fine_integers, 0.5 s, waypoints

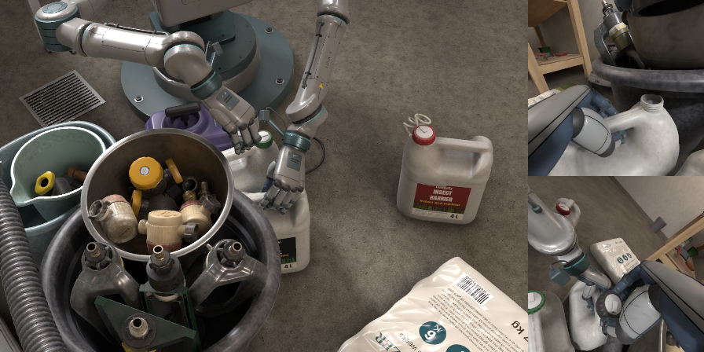R 642 -106 385, 0 0 -100, 82 58 0, 34, tips 16 21 122, 20 71 123, 4 69 122, -12 64 119, -28 65 108. L 700 -93 227, 1 -60 -80, -94 26 -21, 9, tips 15 -39 121, 21 -66 123, 5 -58 122, -12 -55 119, -28 -72 108. Camera 1561 -382 1410, -60 21 -77, 39 92 -5
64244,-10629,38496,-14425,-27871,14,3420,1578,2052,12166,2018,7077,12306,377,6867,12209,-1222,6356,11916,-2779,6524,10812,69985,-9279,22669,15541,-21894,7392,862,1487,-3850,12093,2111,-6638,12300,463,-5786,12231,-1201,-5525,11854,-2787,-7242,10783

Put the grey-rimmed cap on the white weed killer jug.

64230,-10688,38528,-14429,-27877,9,1928,1739,4743,11355,2018,5277,11906,450,6013,11941,-1224,6398,11918,-2771,6509,10811,71005,-6692,24502,15495,-21924,7371,0,2109,-7518,9701,2000,-4013,11429,458,-4718,11778,-1200,-5286,11765,-2698,-7416,10808
